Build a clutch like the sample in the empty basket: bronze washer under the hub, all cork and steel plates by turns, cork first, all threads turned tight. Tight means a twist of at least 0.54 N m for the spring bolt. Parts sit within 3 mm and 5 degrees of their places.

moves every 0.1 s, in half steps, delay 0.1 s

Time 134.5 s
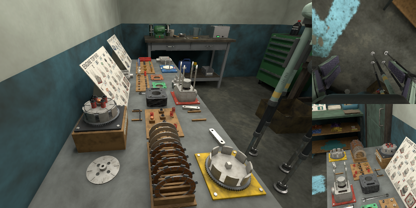C531 R730539329500600500432500573120e783518390

hold
B502499500
B508498500
B517495500
B526492499
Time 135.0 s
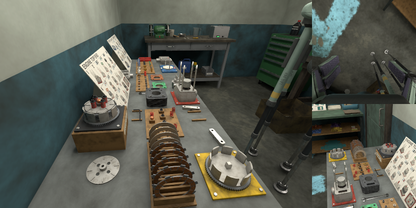C531 R729539328500600500432500573120e781518390

B534490499
B541488499
B547486499
B553484499
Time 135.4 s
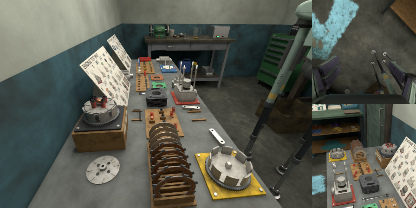C531 R713539321500600500432500573120e768518383

B557483499
B560482499
B564481499
B565480499
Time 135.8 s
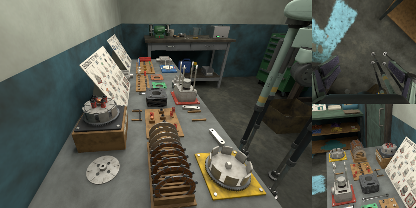C531 R689539309500600500432500574120e744518372

B566480499
B567480499
B564481499
B561482499
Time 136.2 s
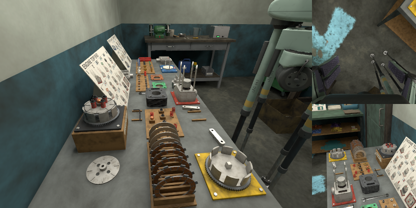C531 R660539296500600500433500574120e717518358

B558483499
B554484498
B549485499
B542487499
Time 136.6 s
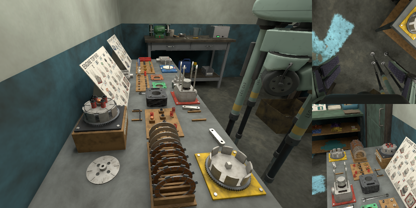C531 R636539285500600500433500574120e692518347

B534490499
B526492499
B518495500
B510497500
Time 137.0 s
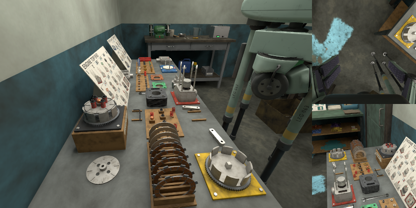C531 R623539279500600500433500574120e677518340

hold
hold
hold
hold
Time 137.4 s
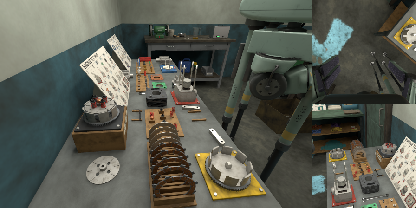C531 R622539278500600500433500574120e675518339

hold
R472508526500506500500
R445516555500512500500e504502505
R428520573500516500500e503500503
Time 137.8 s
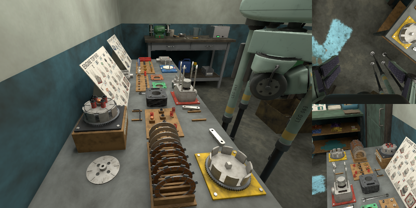C531 R618540282500600500435500576120e675519339

R419522580500520500500e497498497
R417524582501520502500e492496491
R415524586501520502500e485492486
R417524584501520502500e478498471
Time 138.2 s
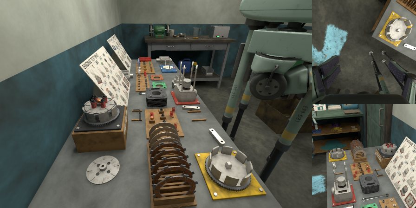C531 R600545299501600499447501585120e674518338

R414524584501520502500e469500461
R416524583503520500500e460498453
R416524583503520500500e450494448
R413524586503520503500e434504433
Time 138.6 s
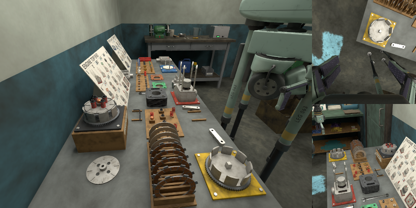C531 R582550317501600499460501592120e668517331

R414524587503520503500e423502432
R414526584501520502500e405504426
R417524582501520502500e397496435
R419522580503520503500e397484454
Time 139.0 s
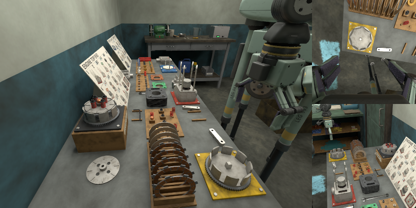C531 R563556335501600499474501597120e651516316

R422522581501518502500e383494453
R432520569501516502500e387508457
R446516551501514502500e402520466
R471508530e439520478
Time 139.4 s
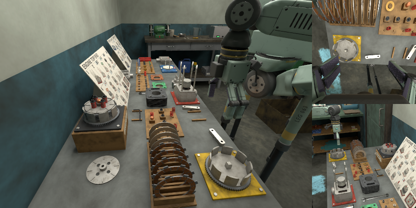C531 R548560350501600499487501599120e627514306

R489502512
hold
hold
R472506519501500502460e462498496
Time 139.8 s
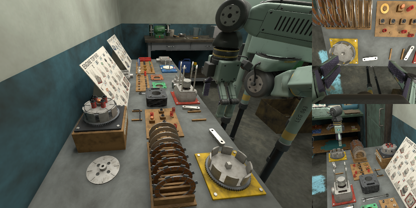C531 R545561353500600499489501599120e619516304

R443510541501500502460e410504490
R423514555500502500460e381500497
R417516560500502500460e372508504
R412520563501500502460e374510513
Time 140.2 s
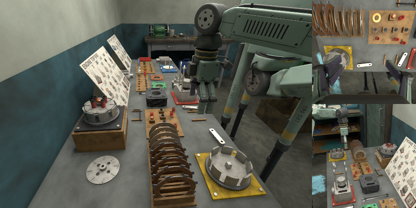C531 R532563362500600500490500599107e603516302

R409530554501500502460e392504522
R414546535501500502460e405528516
R419564517500500503466e416556506
R426572503
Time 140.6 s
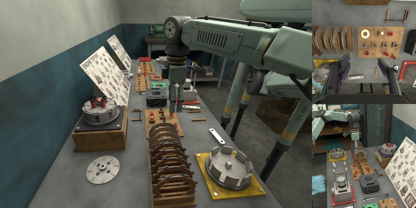C531 R513571371501600500490500599071e577519306

R434570496
R444562496
R455550494
R475526495
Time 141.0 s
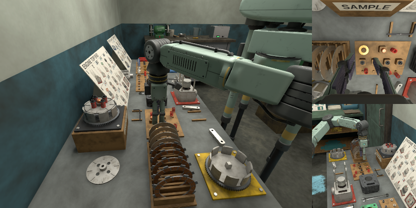C531 R500586371501600500490500599050e565530308

R492510499501500502500
hold
R500500497
hold
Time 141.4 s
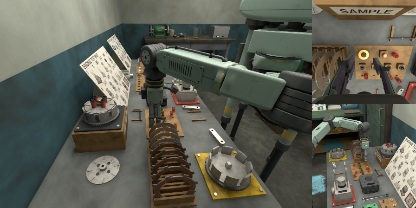C531 R498588371500600501490499599050e563532308

hold
R500524500
R500548500e497518497
R500552500e497518497
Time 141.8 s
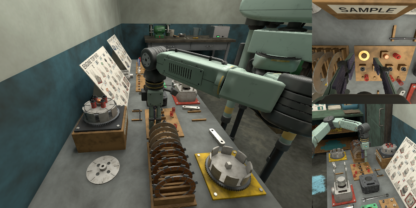C531 R498592371500600501490499599050e563533308

R502542499498500501500
R500524500
R500508500500500500500
hold
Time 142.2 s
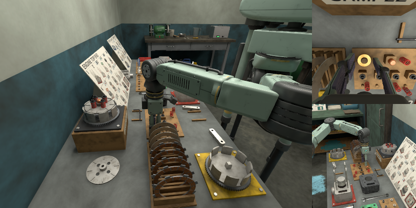C531 R498599370499600500490500599050e563536307

hold
R500500500500500500481
hold
hold
hold
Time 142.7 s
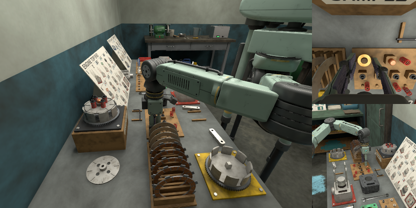C531 R498599370500600500490500599042e563536307

hold
hold
R500480500
R502446499500500500494
R521426497e521460500
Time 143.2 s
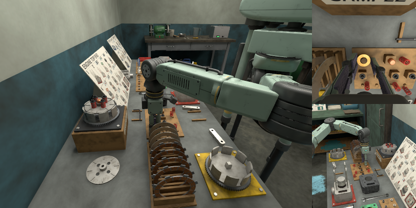C531 R498598371500600500490500599036e563536307

R554428496
R584442494
R603462488
R610478484
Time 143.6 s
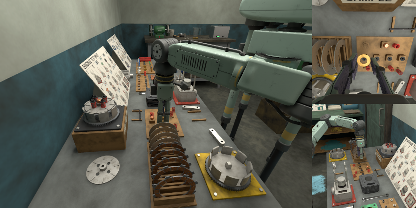C531 R508583370499600500490500599036e572529305

R609482480e594496475
R602486462
R594490440
R578496419500500497500
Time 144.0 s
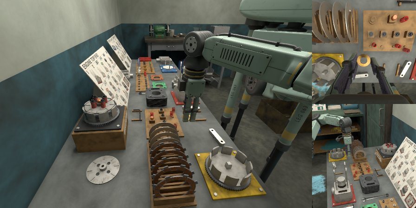C531 R532578364498600500490500599036e594528299

R561500405e633512502
R553504396e634504514
R549504395e627496525
R545506398e606504528
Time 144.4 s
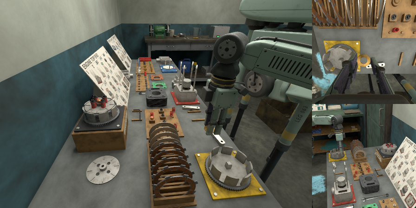C531 R546578345499600501490499599036e622534298

R541508409e580512526
R531522434e561500524
R515538466e536494517
R502536490e510500505
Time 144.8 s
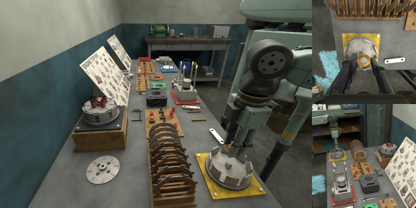C531 R555580326500600501490499599036e642535304

R499518498e503502500
R500504500
hold
hold
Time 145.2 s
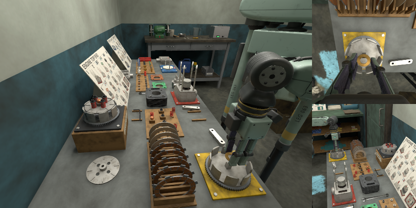C531 R556585325500600500490500599036e643535305

R499524498
R497548500
R498552501
R500544500
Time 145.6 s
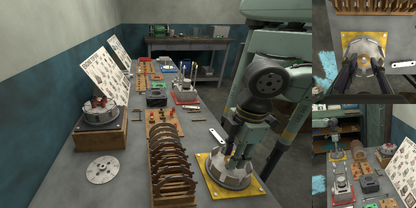C531 R556590325500600500490500599036e643537304

R500526500
hold
hold
R500500500500500500512
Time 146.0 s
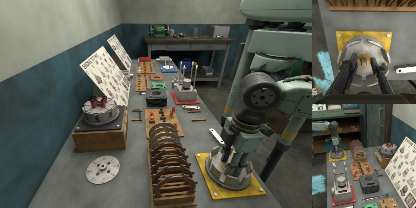C531 R556596325500600500490500599036e643541304

hold
hold
hold
R500492500
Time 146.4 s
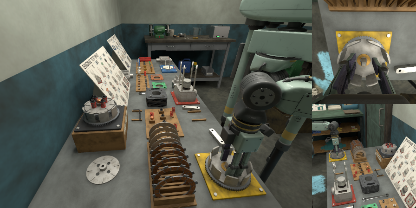C531 R556596325500600500490500599047e643541304

R501458502e500474506
R498424507e492458507
R486418536e469448500
R471428570502502499500e441440493
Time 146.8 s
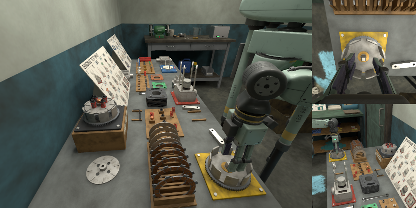C531 R555588326500600500490500599048e643536304

R459452596e417438489
R453472609e403442491
R452478613e384458491
R450478617e363480488
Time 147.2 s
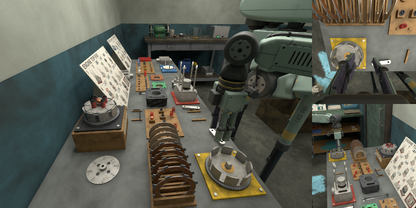C531 R547576344500600500490500600048e627523303

R450478617e349498493
R450480617e342502506
R450480614e349494527
R450478617e345500541
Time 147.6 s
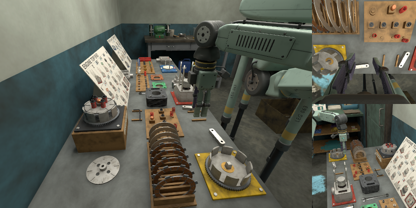C531 R536572369500600500490501600048e595519302

R453480614e354502554
R454480618e360502567
R457480619e380486582
R458480620e385496591
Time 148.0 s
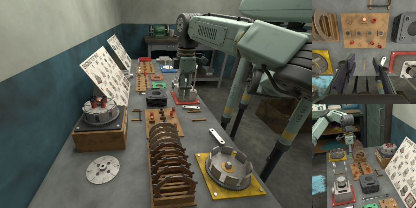C531 R526567394501600500490500600048e563518313

R458480617e398498596
R460482616e416490601
R463482619e418504607
R467484624e427506615
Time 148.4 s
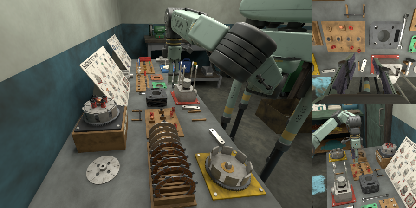C531 R516563420501600500490501600048e541516334

R475492622e449494612
R485496624e462488615
R492498626e470490615
R496502625e478494616
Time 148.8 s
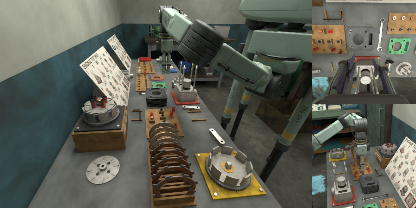C531 R511560447501600499490501600048e528516360

R512508624e477516617
R528514618e480530612
R541518615e493522606
R550522613e505512604
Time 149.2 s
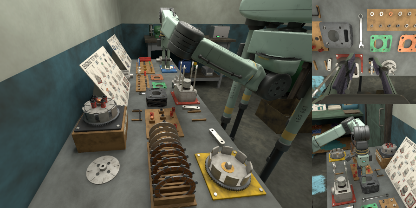C531 R513561473501600499490501600048e523518386

R559524605e514508596
R569526602e520508594
R580524587e522508581
R584522570e522506568
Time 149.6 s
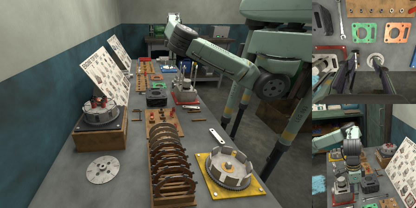C531 R526567497500600499490501600048e525520409

R579522556e520506554
R565518542e518504542
R534508521
R511502506502500499500
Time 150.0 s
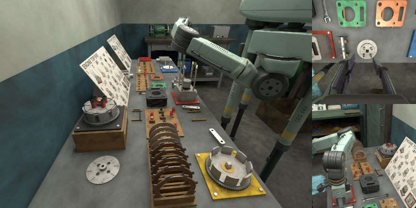C531 R543571510500600499490501600048e530522422

hold
hold
Re504486499
R500500500e513464494
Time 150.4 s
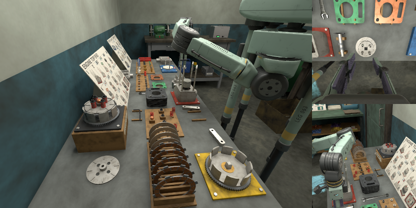C531 R544571511500600500490500600048e530522422

Re520450493
Re526446493
Re527450495
Re524460498
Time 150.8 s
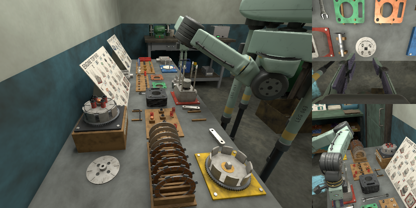C531 R544571511500600500490500600048e534512421

hold
hold
hold
R497514503500482500522e490516503
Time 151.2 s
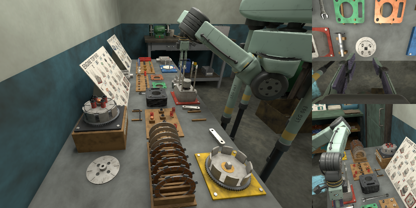C531 R544571511500600500490500600048e537507421

R495526504500464500500e480536507
R495536504500454500500e477544507
R495538504500450500500e477548507
R497538505500448500500e477554510
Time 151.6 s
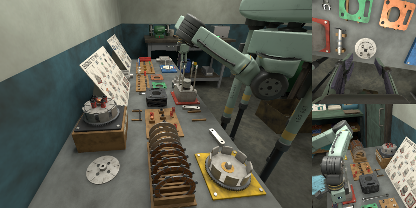C531 R543576512500600500469500595062e534513422

R495536507500450500500e479554510
R497534505500454500500e484548509
R497534505500458500500e491530505
R498538504500472500500e495516504
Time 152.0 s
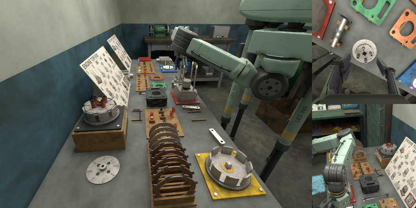C531 R543584513500600500436500577070e529525423

R498544501500484500500
R500544500500492500500
R499540498
R500522500
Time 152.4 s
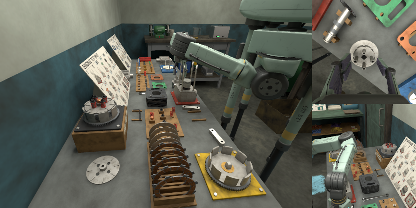C531 R542593513500600500425500566070e528529424

hold
hold
R500500500
R500500500500502500474
hold
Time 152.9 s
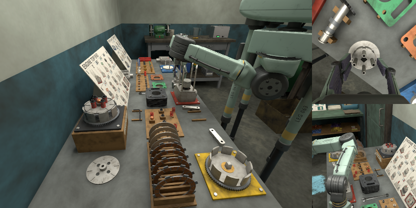C531 R542596513500600500425500566070e528530424

hold
hold
hold
hold
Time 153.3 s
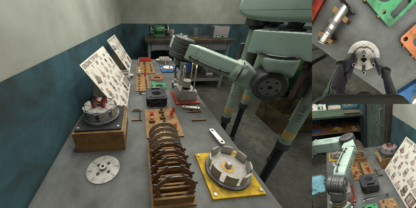C531 R542596513500600500425500566055e528530424

R500494500
R500460500
R497420500e512460495
R485394489e513448484
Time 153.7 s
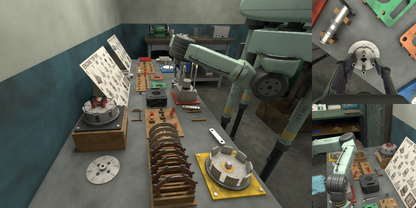C531 R542593513500600500425500566055e528529424

R469392474e506450471
R443414452500498500500e492464451
R421444433e482476433
R418462417e478484419
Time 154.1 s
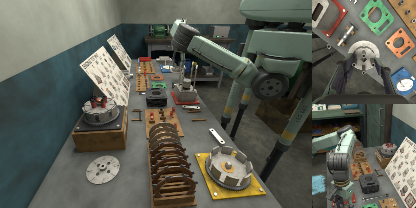C531 R535571507500600500425500566055e529519417

R423468408e480486412
R434472399e476506407
R443476394498498501500e476520405
R449478386e485512397
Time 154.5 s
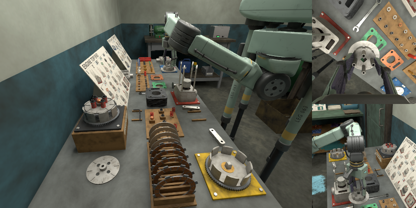C531 R519564488500600501425500566055e524517398

R462480385e499498395
R472486379e507498388
R485492378e514502388
R498496378e521506387
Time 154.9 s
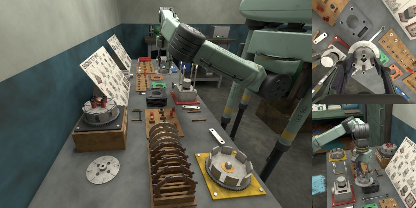C531 R510561462499600501424499565055e523519374

R507500376499498498500e528510386
R516504378e541506385
R525510378e554504385
R533514379e560514388
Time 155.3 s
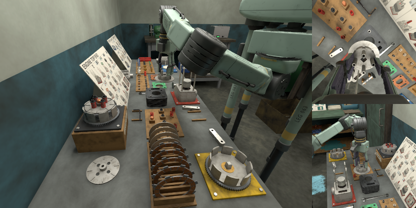C531 R511561435499600501424499565055e530520348

R537516384e562526394
R539518382e569534399
R538518385e584524404
R542518383e606510406
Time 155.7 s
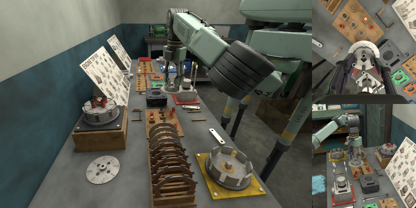C531 R519564409499600501424499564055e545526324

R544518383e623504413
R545514387e629506426
R547512386499498498500e638508437
R548510387e651498452
